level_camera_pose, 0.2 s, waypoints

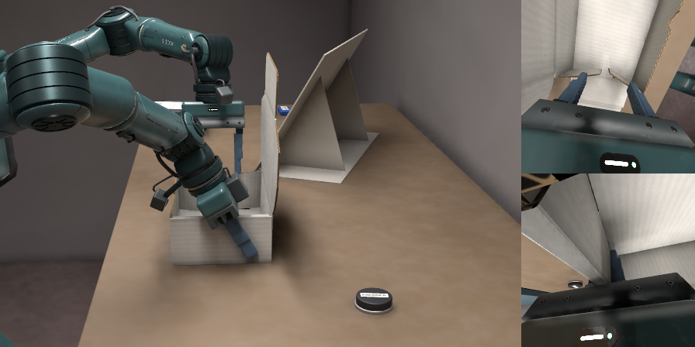R -19 473 1075, 49 87 3, -7 0 100, 9. L -84 414 1300, 1 98 -19, -100 0 -7, 73. Base. Camera 500, 0 31 95, 100 0 0
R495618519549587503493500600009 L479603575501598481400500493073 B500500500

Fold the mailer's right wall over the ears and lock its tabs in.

R496619518551586504491501600000 L479607575501598483400500493074 B490478500
